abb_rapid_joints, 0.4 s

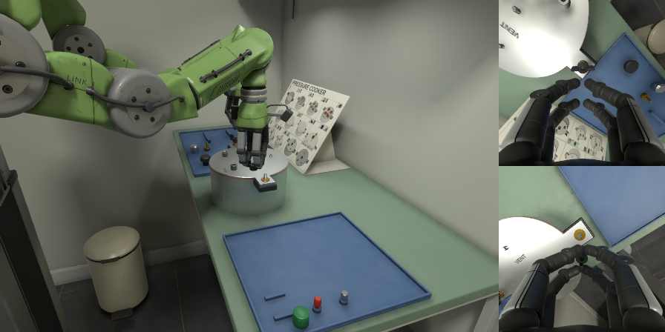R joints -26 -20 75 52 129 136 -72, 445 -20 170, 0 0 -100, -68 -73 0, 0, tips 19 -5 145, 18 10 145, -18 5 146, -18 -10 145. L joints 6 10 33 75 110 160 45, 535 249 180, 0 0 -100, -52 85 0, 5, tips 18 11 147, 18 -11 147, -18 -10 147, -18 10 147. Torso joints 827. Base. Camera 141 -639 465, 39 83 -41, 90 -43 -1
T_ROB_R: MoveAbsJ [-25.8,-19.9,75.0,51.7,129.4,135.7,-72.1], vmax, fine, tool0;
T_ROB_R: g_MoveTo 0.0;
T_ROB_R: Set_thumb [18.7,-5.4,145.2];
T_ROB_R: Set_index [18.4,9.8,145.2];
T_ROB_R: Set_middle [-18.4,5.3,145.8];
T_ROB_R: Set_ring [-18.4,-9.9,145.2];
T_ROB_L: MoveAbsJ [6.5,9.6,32.7,74.6,110.0,159.5,45.0], vmax, fine, tool0;
T_ROB_L: g_MoveTo 5.1;
T_ROB_L: Set_thumb [18.4,10.6,146.7];
T_ROB_L: Set_index [18.4,-10.6,146.7];
T_ROB_L: Set_middle [-18.4,-10.3,146.6];
T_ROB_L: Set_ring [-18.4,9.9,146.6];
Set_torso [827.2];
Set_base [0.0,0.0,0.0];

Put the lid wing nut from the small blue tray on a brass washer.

T_ROB_R: MoveAbsJ [-23.6,-17.6,73.8,49.9,130.1,134.7,-73.6], vmax, fine, tool0;
T_ROB_R: Set_thumb [18.5,22.9,125.7];
T_ROB_R: Set_index [18.4,-29.3,116.8];
T_ROB_R: Set_middle [-18.4,-33.6,114.7];
T_ROB_R: Set_ring [-18.4,29.1,117.2];
T_ROB_L: g_MoveTo 5.2;
T_ROB_L: Set_thumb [18.4,10.1,147.2];
T_ROB_L: Set_index [18.4,-10.9,146.7];
T_ROB_L: Set_middle [-18.4,-10.3,146.9];
T_ROB_L: Set_ring [-18.4,10.3,146.7];
